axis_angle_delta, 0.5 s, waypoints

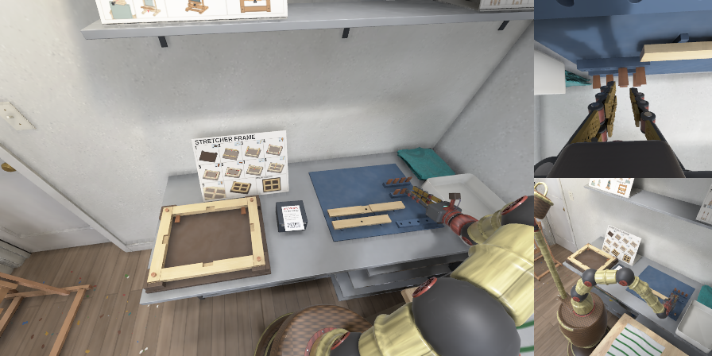R 611 -473 883, 91 13 -38, -13 99 1, 23. Base. Camera 55 183 1616, 66 0 -75, -1 -100 0

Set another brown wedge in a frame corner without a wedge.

position: 0.1 -0.1 -1.4; rotation: -0.22 -0.20 -0.95 1.1
base: 0.0 0.0 0.0
